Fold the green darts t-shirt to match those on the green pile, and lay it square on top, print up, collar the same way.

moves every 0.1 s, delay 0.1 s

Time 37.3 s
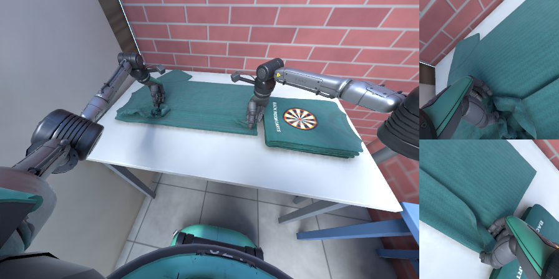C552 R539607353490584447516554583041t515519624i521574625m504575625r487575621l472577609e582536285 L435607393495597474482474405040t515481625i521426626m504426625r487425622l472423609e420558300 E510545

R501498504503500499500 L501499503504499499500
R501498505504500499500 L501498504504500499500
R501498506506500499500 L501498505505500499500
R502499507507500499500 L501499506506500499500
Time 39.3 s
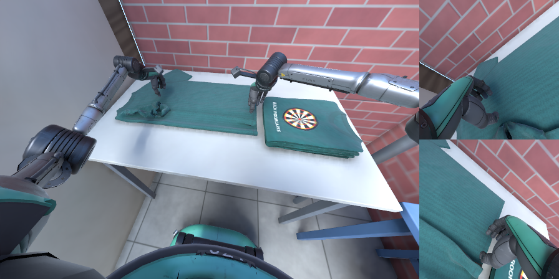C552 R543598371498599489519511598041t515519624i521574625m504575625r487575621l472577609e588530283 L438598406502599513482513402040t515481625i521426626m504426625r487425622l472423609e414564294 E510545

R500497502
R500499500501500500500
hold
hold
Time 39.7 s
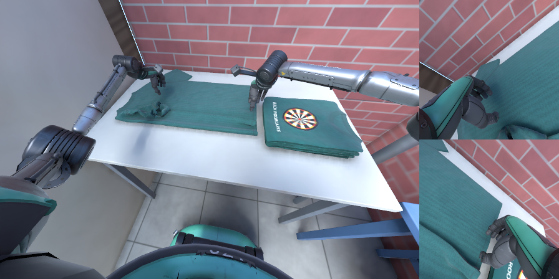C552 R543597372498600491519509598041t515519624i521574625m504575625r487575621l472577609e588530283 L438597406502599514482514403040t515481625i521426626m504426625r487425622l472423609e414564294 E510545

L498497495t500502500i500498500m500498500r500498500l500498500
L496495490499500500500t500505500i500495500m500495500r500495500l500495500
L494493485498500501500
L493492483497500501500
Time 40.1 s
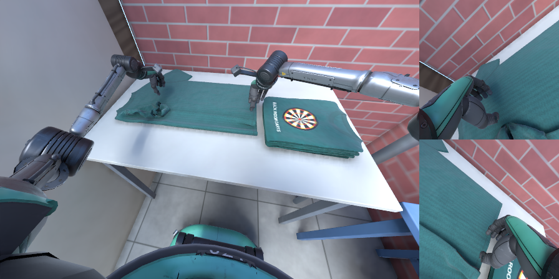C552 R543597372498600491519509598041t515519624i521574625m504575625r487575621l472577609e588530283 L437596404502599513482513403046t515484625i521422626m504422625r487422622l472420609e411564292 E510545

L492492480497501501500
L491493478496501500500
L490494477496500500500e480497487
Re499496501 L489495477496500500500
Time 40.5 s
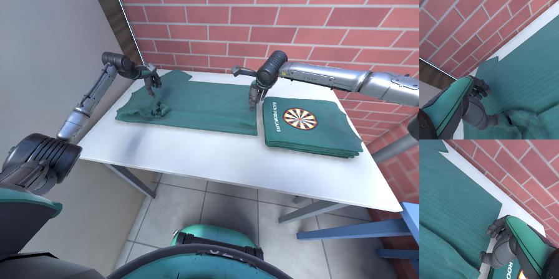C552 R543597372498600491519509598041t515519624i521574625m504575625r487575621l472577609e588530283 L434593396502600509481509402050t515486625i521421626m504421625r487421622l472418609e405564288 E510545

L488498476496500501500
L487500477496500501500
L488502478496500501500
L489502480497500500500
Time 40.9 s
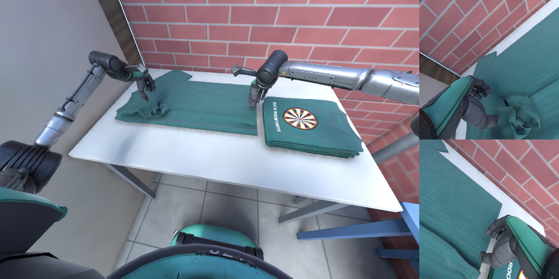C552 R543597372498600491519509598041t515519624i521574625m504575625r487575621l472577609e588529283 L429592386500600504482504402050t515486625i521421626m504421625r487421622l472418609e397563281 E510545

L490502483497500500500
L491502486
L495501492
hold
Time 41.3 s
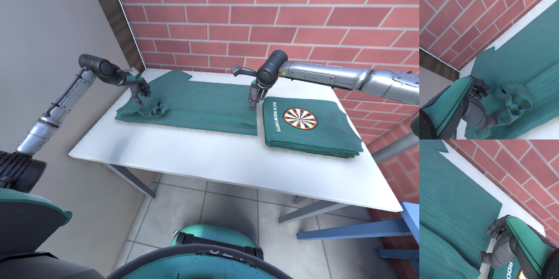C552 R543597372498600491519509598041t515519624i521574625m504575625r487575621l472577609e588529283 L425593380500600501482501402050t515486625i521421626m504421625r487421622l472418609e393562277 E510545

hold
L502502498499500500500t500496500i500503500m500503500r500503500l500502500
L504504495t500494500i500505500m500505500r500505500l500505500
L506505492i500505500m500505500r500505500
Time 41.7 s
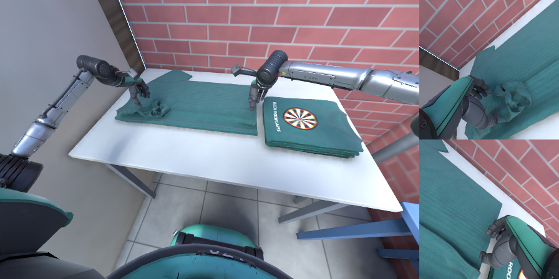C552 R543597372498600491519509598041t515519624i521574625m504575625r487575621l472577609e588529283 L425594379500600500482500402046t515484625i521422626m504422625r487422622l472420609e393563277 E510545

L507506492t500494499i500504499m500501500l500503500
L508506492t501484497i500509498m500504499
L507508491499500500500t499500500i500501500m500501500l500501500
L507509491t499505501i500498501
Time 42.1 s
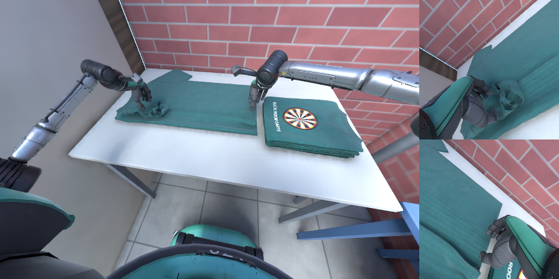C552 R543597372498600491519509598041t515519624i521574625m504575625r487575621l472577609e588529283 L428596376500600500482500402028t516472623i521431624m504427625r487426622l472424609e392564274 E510545

L507511492i500496501
L506512493
L505512494
L503512496
